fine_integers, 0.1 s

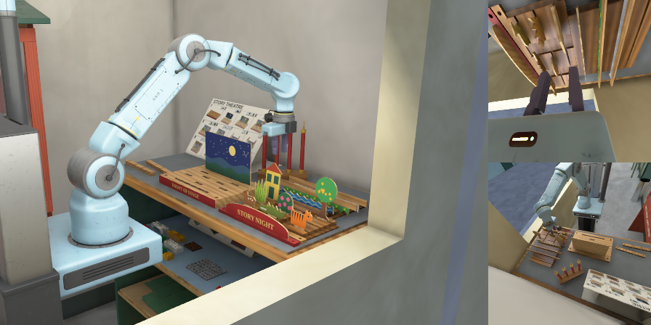R 648 -92 203, 1 0 -100, 100 -1 1, 30. Camera -467 -1150 603, 64 71 -28, 75 -67 1
64810,-9212,20291,22297,21974,84,3000

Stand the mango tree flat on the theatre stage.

64678,-14321,19691,22290,21967,84,3000
